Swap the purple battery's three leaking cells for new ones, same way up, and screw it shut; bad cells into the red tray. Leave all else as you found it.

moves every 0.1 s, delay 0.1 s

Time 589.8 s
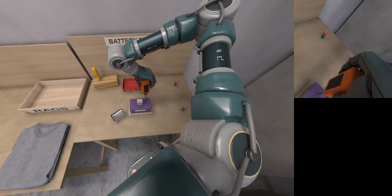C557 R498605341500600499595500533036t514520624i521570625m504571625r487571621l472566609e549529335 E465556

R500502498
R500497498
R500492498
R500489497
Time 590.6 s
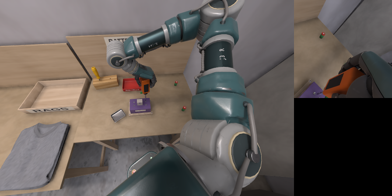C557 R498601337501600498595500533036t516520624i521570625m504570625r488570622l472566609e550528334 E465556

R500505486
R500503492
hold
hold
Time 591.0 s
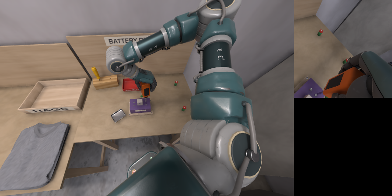C557 R498603333501600498595499533036t516520624i521570625m504570625r488570622l472566609e549528334 E465556

R499500498
R498501498
R498501498
R499501498
R500503498
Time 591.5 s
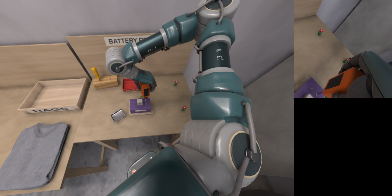C557 R498604333501600498595499533036t516520624i521570625m504570625r488570622l472566609e548529335 E465556

R500505498
R500506498
R499505499t502543483r500494499
R500506499
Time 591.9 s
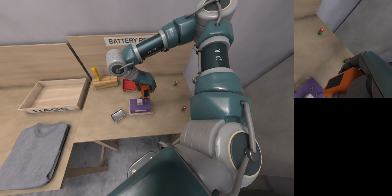C557 R498606333501600499595499533035t516520624i521570625m504570625r487570622l472566609e548530335 E465556

hold
hold
hold
hold
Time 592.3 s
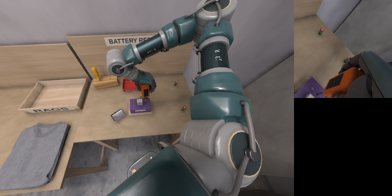C557 R498606334501600499595499533035t516520624i521570625m504570625r487569622l472566609e548530336 E465556

R500505497
hold
R500504498
hold
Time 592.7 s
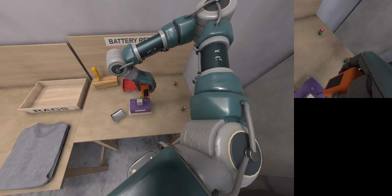C557 R498605334501600499595499533035t516520624i521570625m504570625r487569622l472566609e548530336 E465556

hold
Rt501543483r501494499
hold
hold
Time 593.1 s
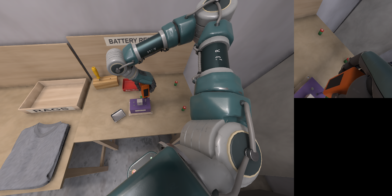C557 R498605334501600499595499533035t516520624i521570625m504570625r487570622l472566609e548530336 E465556

R500504497
hold
hold
hold
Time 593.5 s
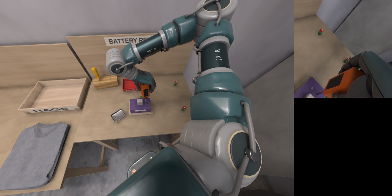C557 R498605334501600499595499532035t516520624i521570625m504570625r487570622l472566609e548530335 E465556

hold
hold
R501504498t500543483i499477492
hold
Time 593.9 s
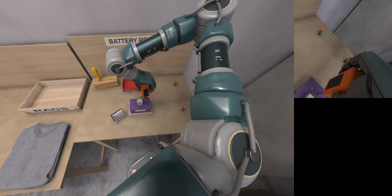C557 R498605334501600499595499532035t516520624i521570625m504570625r487570622l472566609e548530335 E465556

hold
R500505498
hold
hold
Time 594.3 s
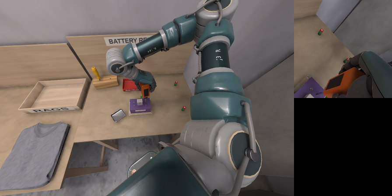C557 R498605334501600499595499532035t515519624i521570625m504570625r487570622l472566609e548530335 E465556

hold
hold
hold
hold
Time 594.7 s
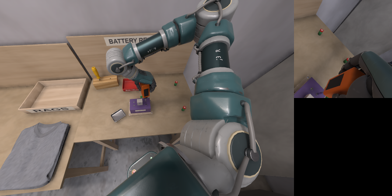C557 R498605334501600499595499532035t515519624i521570625m504570625r487570622l472566609e548530335 E465556

R500505498
hold
R500504498
hold
